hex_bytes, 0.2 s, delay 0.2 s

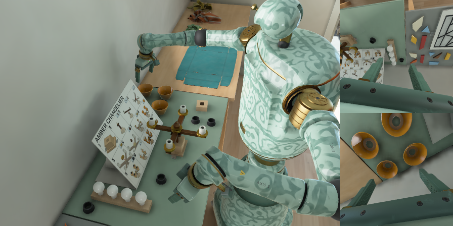R -159 865 1313, -13 99 9, -56 0 -83, 105. L 9 722 491, -39 88 28, -57 1 -82, 62. Base. Camera 1047, -2 66 76, 100 3 0

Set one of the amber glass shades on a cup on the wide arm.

79272D9DF7FB7E47FF03A8008008008008008006E8800800800
